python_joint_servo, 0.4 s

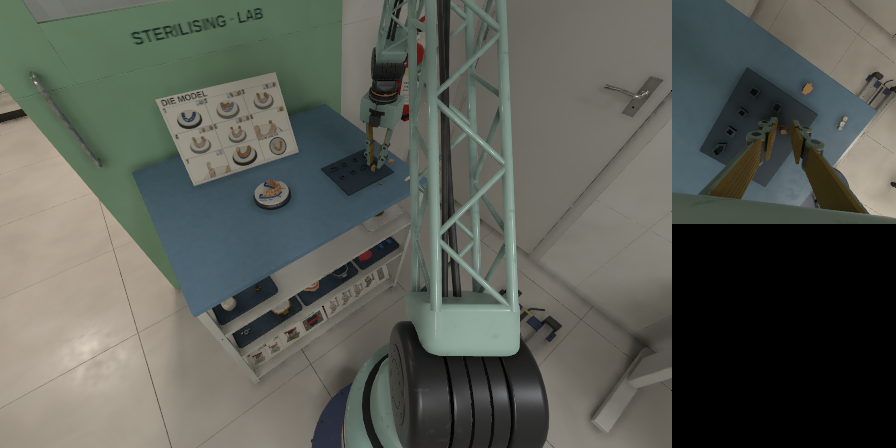R joints 36 49 97 0 34 29, 691 -482 56, 0 0 -100, -90 -43 0, 27. Torso joints 156. Base. Camera 42 165 761, 52 -37 -77, -58 -81 0
arm.servo_j([0.628, 0.851, 1.696, -0.006, 0.598, 0.505])
arm.gripper.move(0.027)
torso.move(0.156)
base.move(0.000, 0.000, 0.000)

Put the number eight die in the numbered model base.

arm.servo_j([0.628, 0.863, 1.699, -0.006, 0.579, 0.506])
